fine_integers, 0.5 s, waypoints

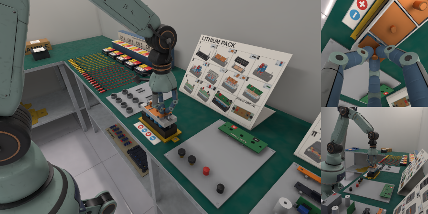R 401 -60 106, 0 -1 -100, 99 17 0, 5, tips 0 -10 147, 9 5 147, -10 5 147. Base. Camera 73 -491 490, 48 67 -57, 79 -62 -5
40111,-5969,10556,20237,24000,-83,529,0,-1024,14670,923,550,14686,-959,529,14677,0,0,0

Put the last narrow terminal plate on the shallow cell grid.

39943,-5907,9244,19744,24045,-78,0,0,-488,14433,208,99,14268,-277,148,14319,4,-1,-3
